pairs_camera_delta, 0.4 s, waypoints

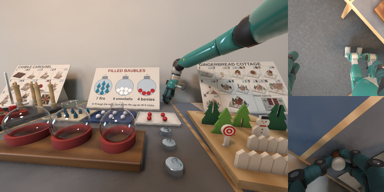R 156 34 640, -21 92 32, -68 10 -73, 6, tips 0 -11 143, 12 13 145, -12 11 144. L -416 -117 -78, 0 98 18, 83 -10 55, 126, tips 0 75 145, 12 -74 147, -12 -74 147. Base. Head -34 10. Camera 167, 0 -98 -18

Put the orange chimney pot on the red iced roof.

R: position x=+0 y=-14 z=-2 rotation rx=-0.1 ry=-0.1 rz=-0.1 grip=-6 thumb thumb_x=+0 thumb_y=+22 thumb_z=-12 index index_x=+0 index_y=-20 index_z=-9 middle middle_x=+0 middle_y=-17 middle_z=-7 | base forward=+0 left=+0 turn_left=+0.0 | head pan=-0.1 tilt=+0.1
